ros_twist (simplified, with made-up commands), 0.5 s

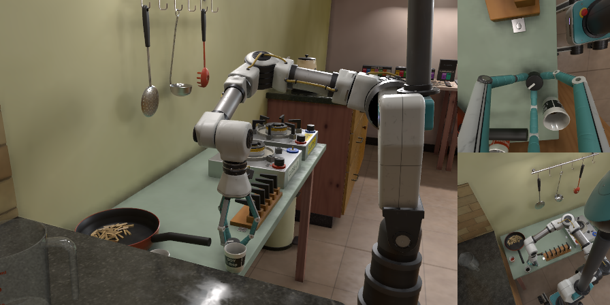R 414 127 799, 0 0 -100, -74 67 0, 28, tips 0 -19 198, 18 11 199, -18 11 199. Camera 142 1017 1357, 29 -90 -31, -95 -31 1

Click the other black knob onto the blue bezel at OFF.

twist: {linear: {x: 0.000, y: -0.002, z: 0.036}, angular: {x: 0.02, y: 0.00, z: -0.02}}
gripper: {position: 0.027}
thumb: {thumb_x: 0.000, thumb_y: -0.002, thumb_z: 0.001}
index: {index_x: 0.000, index_y: 0.000, index_z: 0.000}
middle: {middle_x: 0.000, middle_y: 0.000, middle_z: 0.000}
